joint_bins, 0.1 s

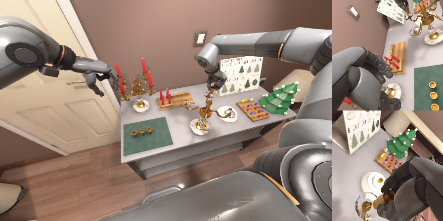R joints 99 81 -108 88 -103 90 -66, 548 -425 275, -3 0 -100, 0 -100 0, 20, tips 17 28 123, 25 64 124, 6 65 125, -14 43 56. L joints 64 75 -40 125 100 -67 4, 509 102 410, 2 -1 -100, -48 88 -1, 39, tips 17 -19 124, 26 -75 125, 6 -75 125, -13 -40 67. Torso joints 714. Base. Head -16 50. Camera 124 -21 685, 62 -18 -77, -27 -96 0

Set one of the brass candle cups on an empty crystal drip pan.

127 125 128 125 128 128 125 14 128 128 128 128 128 128 128 128 128 128 128 128 128 128 128 128 128 128 128 105 128 128 128 128 128 128 128 128 128 128 128 128 128 128 128 128 128 128
